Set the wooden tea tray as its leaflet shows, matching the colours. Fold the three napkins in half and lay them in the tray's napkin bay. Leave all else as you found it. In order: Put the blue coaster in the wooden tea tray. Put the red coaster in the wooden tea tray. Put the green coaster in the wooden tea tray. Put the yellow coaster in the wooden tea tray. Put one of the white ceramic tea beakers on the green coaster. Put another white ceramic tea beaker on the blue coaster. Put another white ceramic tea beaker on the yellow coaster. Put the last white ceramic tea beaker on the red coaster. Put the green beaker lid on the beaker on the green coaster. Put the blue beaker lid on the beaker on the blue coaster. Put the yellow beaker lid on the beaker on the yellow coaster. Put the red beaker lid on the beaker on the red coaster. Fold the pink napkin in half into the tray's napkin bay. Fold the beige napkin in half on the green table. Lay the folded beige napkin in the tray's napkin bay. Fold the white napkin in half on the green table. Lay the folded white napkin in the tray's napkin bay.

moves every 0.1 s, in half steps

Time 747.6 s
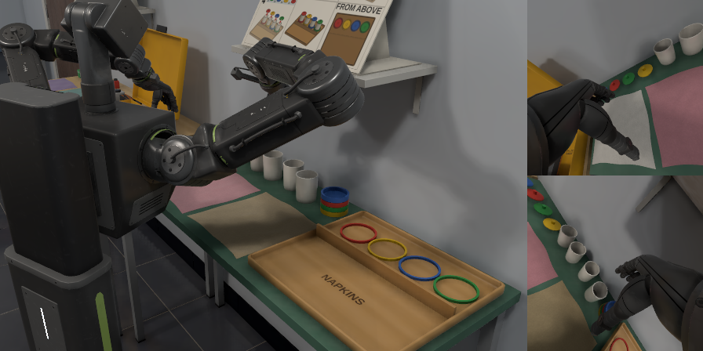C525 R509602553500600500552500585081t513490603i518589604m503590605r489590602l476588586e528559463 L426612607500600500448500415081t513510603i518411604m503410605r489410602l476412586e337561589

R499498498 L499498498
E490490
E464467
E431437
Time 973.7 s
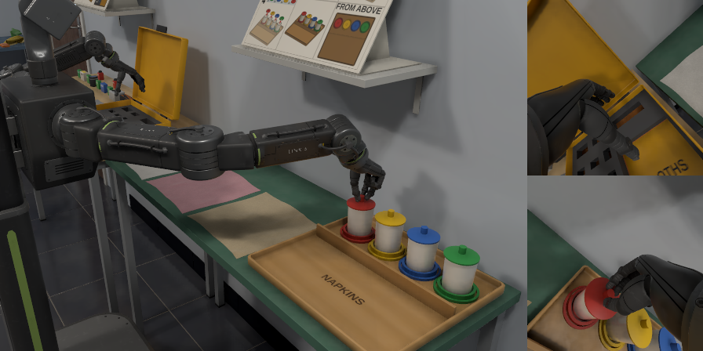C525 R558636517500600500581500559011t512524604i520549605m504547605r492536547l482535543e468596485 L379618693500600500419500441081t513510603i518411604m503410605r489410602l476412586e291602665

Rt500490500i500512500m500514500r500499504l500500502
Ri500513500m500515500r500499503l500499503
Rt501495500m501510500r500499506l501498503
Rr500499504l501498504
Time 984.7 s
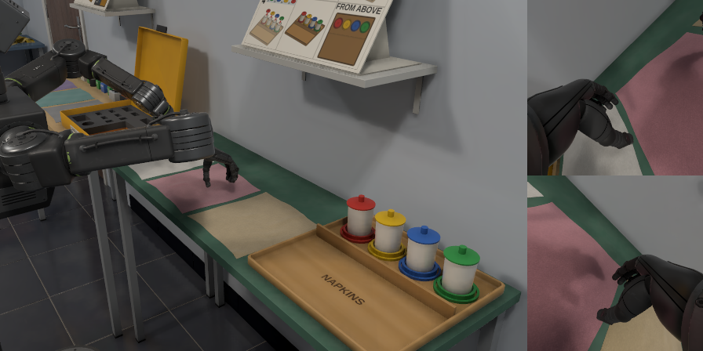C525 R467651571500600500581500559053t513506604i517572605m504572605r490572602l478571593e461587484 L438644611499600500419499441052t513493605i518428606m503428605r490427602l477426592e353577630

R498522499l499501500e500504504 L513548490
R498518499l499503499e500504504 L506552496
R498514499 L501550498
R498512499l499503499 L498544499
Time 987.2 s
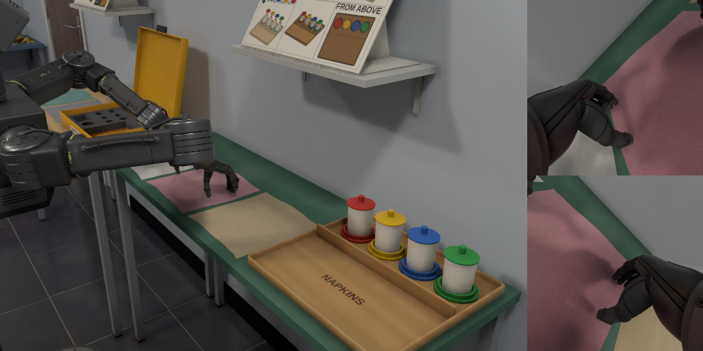C525 R467658571500600500581500558053t513506604i517572605m504572605r490572602l477572593e462590486 L440658611500600500419500441052t513493605i518428606m503428605r490427602l477426592e358585630

R498512499 L498514499
R498512499 L498512499
L498508499502500501500
R496504498
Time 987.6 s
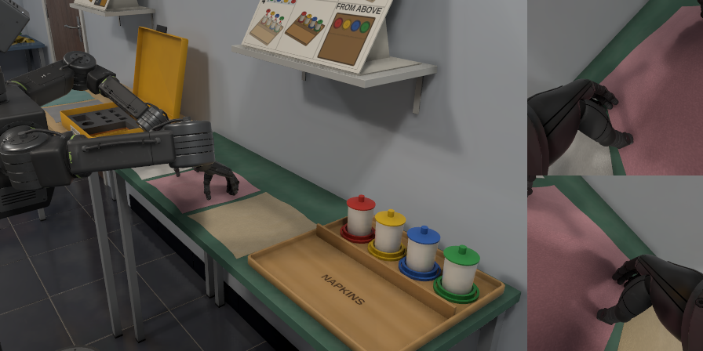C525 R467660571500600500581500558053t513506604i517572605m504572605r490572602l477572593e462591486 L440660611500600500419500441052t513493605i518428606m503428605r490427602l477426592e358586630

hold
hold
R498500499
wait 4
R497498501
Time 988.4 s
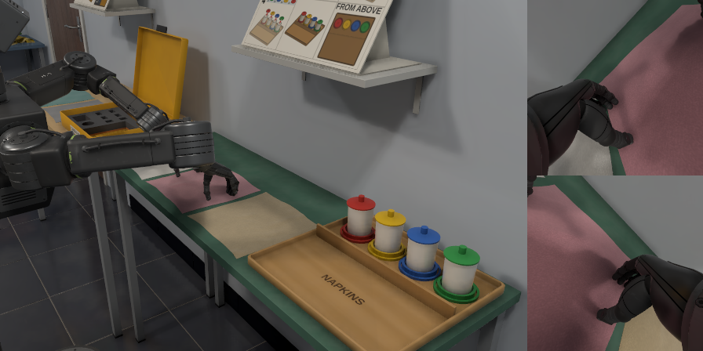C525 R467661571500600500581500558053t513506604i517572605m504572605r490572602l477572593e462592486 L440661611500600501419500441052t513493605i518428606m503428605r490427602l477426592e359586630

hold
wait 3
R498500499 L498500499
R498502499 L498502499
hold
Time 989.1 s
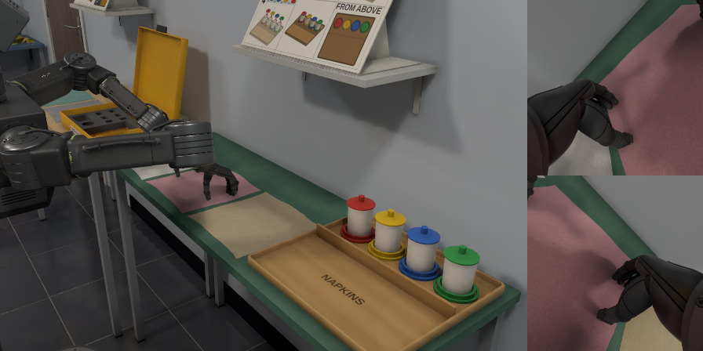C525 R467661571500600500581500558053t513506604i517572605m504572605r490572602l477572593e462592486 L440661611500600501419500441052t513493605i518428606m503428605r490427602l477426592e359586630

R499502497 L498504499
R499502497
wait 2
Rt500505500i500494500m499495500r500495500l500499499 Lt500496500i500504500m500505500r500505500l500505500
Rl500499499
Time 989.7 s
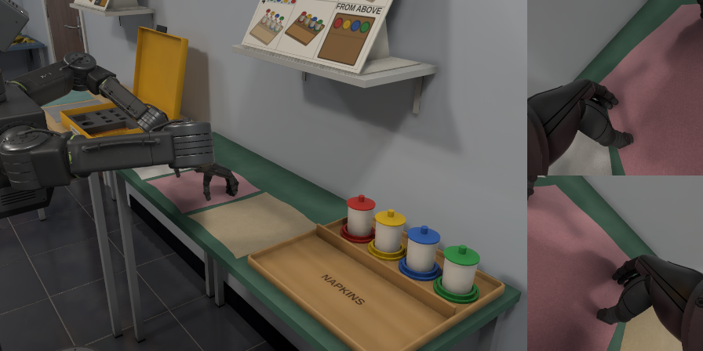C525 R467661571500600500581500558053t513506604i517572605m504572605r490572602l477572593e462592486 L440661611500600501419500441052t513493605i518428606m504428605r490427602l477426592e359586630

Ri500494500r500495500l500500499 Li500504500r500505500
Rt500505500i500495500m500495500r500495500l499502499 Lt500496500i500505500m500505500r500505500l500504500
Rt500505500i500495500m500495500r500495500l499502498 Lt500496500m500505500r500505500l500504500
Ri500495500r500495500l499503498 Lt500496500i500505500m500505500r500505500l500504500
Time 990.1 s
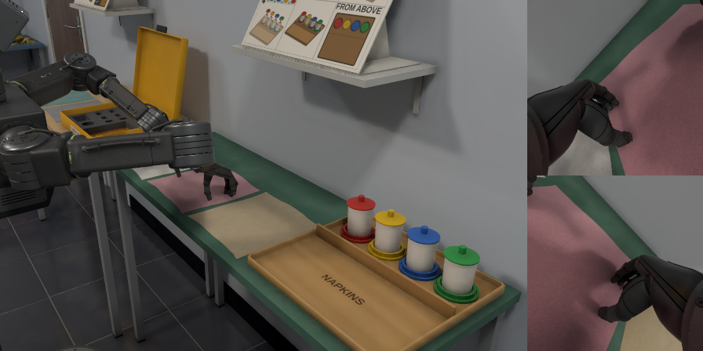C525 R467661571500600500581500558044t513510605i517564605m503569605r490565602l478569593e462592486 L440661611500600501419500441046t513491605i518432606m504432605r490435602l477433592e359586630

Rt500505500i500496500m500495500r500495500l499506498 Lt500496500i500505500m500505500r500505500l500504500
Rt500505500i500496500m500495500r500495500 Lt500495500m500505500r500505500l500504500
Ri500496500m500495500r500495500 Li500505500m500505500r500505500l500504500
Rt500505500i500496500m500495500r500495500 Lt500495500i500505500m500505500r500505500l500504500
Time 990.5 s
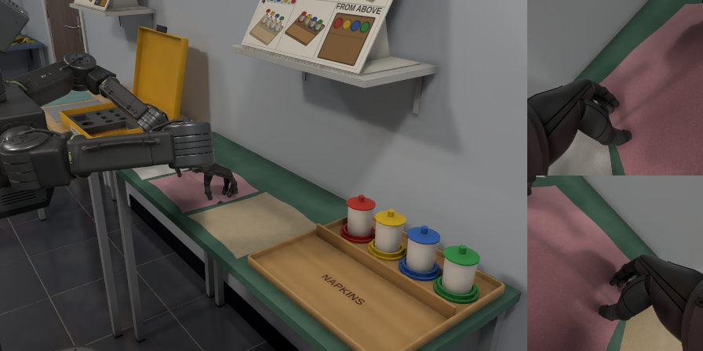C525 R467661571500600500581500558039t513512605i517559605m503567605r490560602l476575591e462592486 L440661611500600501419501441042t513489605i518433606m504436605r490440602l477437592e359586630

Rt500505500i500496500m500495500r500495500 Lt500495500i500506500m500505500r500505500l500505500
Rt500505500i500496501m500495500r500495500 Lt500494500m500505500r500505500l500505500
Rt500506500i500496501m500495500r500495500 Lt500494500i500507500m500505500r500505500l500505500
Ri500495500m500494500r500495500 Lt500494500i500507500m500506500r500505500l500505500
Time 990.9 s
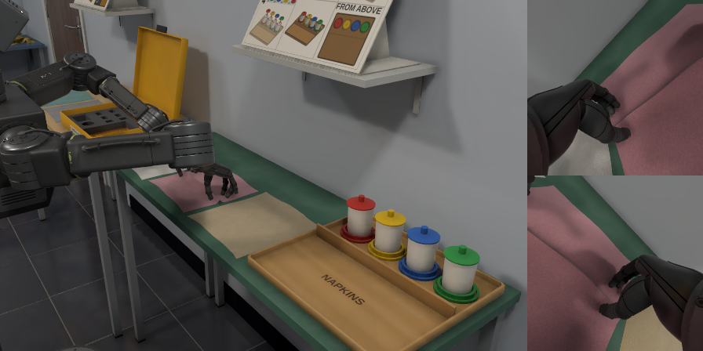C525 R467661571500600500581500558033t513514605i517555606m503564606r490554602l476575591e462592486 L440661611500600501419501441034t513485605i518436606m504440606r490446602l477443592e359586630

Rt500506500i500493500m500495500r500494500 Lt500493499i500508499m500506499r500505500l500506500
Rt500506500i500492499m500495500r500494500 Lt500493500i500504499m500506500r500505500l500506500
R498504499500500500500t500506500i500497499m500494500r500494500 Lt500494500i500504499m500505500r500505500l500506500
R496504498t500506500m500494500r500494500 Lt500495500m500505500r500505500l500506500
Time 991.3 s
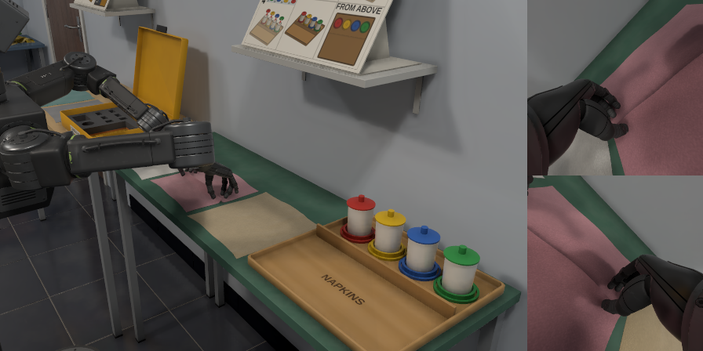C525 R467661571500600500581499558019t513522605i517552607m503556606r490546603l476575591e462592486 L440661611500600501419501441022t513478605i518438606m504448606r490453602l476451592e359586630

Rt500506500m500494500r500494500 Lt500494500i500502500m500506500r500505500l500506500
Rt500506499m500494499r500494500 Lt500493500m500506500r500506500l501506500
Rt500507500m500494500 L500504500t500493500m500505500r500506500l501506500
Rt500507499m500495500 Lt500491499m500506500
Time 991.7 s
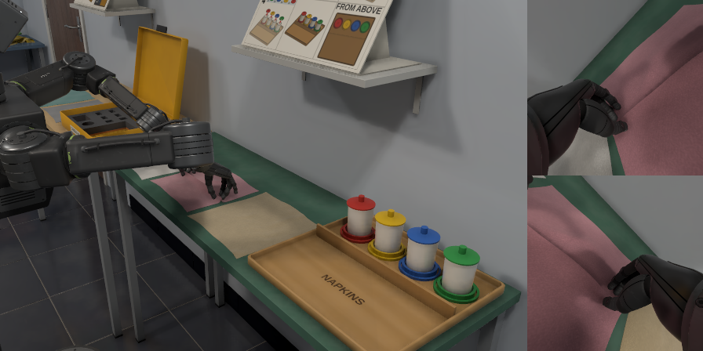C525 R467661571500600500581500558011t513526605i517551605m503548605r489539603l476575591e462592486 L439661610500600500419500441015t512475606i518440606m504454606r489459603l477458592e359586630

Rt500503499m500495500 Lt500495499m500506500
Rt500501499m500494500 Lm500506500
Rm500495500 Lt501488497i500504499m500502499r500494500l500496500
Rm500495500 Lt502476492i500510498m500503497l500494500
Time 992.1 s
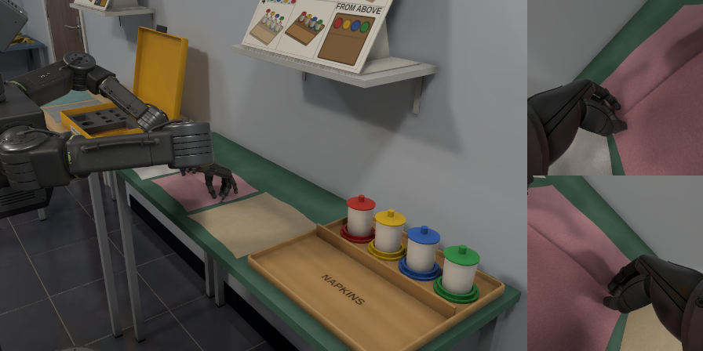C525 R467661571500600500581500558008t512526605i517551605m503542606r490538603l476575591e462592486 L440661611500600500419500441010t512473606i518441606m504460606r490461602l477460592e359586630

Rt501508498i500497499m500498499r500503500l500498500 Lt504468486i499515496m500505496
Rt502520493i500491497m501496497 Lt504470484i499514495m501507495
Rt503528488i500486495m501494496r500502500l500497501 Lt502477487m501507496
Rt503527487i500487495m501493496l500497501 Lr500501500
